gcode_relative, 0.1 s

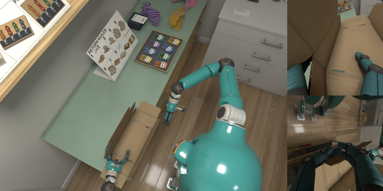R 290 -180 915, -5 65 -76, 0 76 65, 11, tips 0 -14 146, 12 14 147, -12 14 147. L 495 95 888, 30 -88 -38, -92 -17 -35, 106, tips 0 62 146, 12 -61 146, -12 -61 147. Base. Camera 218 178 2032, 23 -37 -90, -90 -43 -5

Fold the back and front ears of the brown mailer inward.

T1 G91 G1 X2.0 Y-0.5 Z-4.9 A0.3 B0.2 C-0.5 S2.5
T1 M100 (thumb) 0.0 2.0 0.0
T1 M100 (index) 0.0 -2.0 0.1
T1 M100 (middle) 0.0 -1.7 0.0
T2 G91 G1 X0.0 Y0.0 Z0.0 A0.0 B0.0 C0.0 S109.9
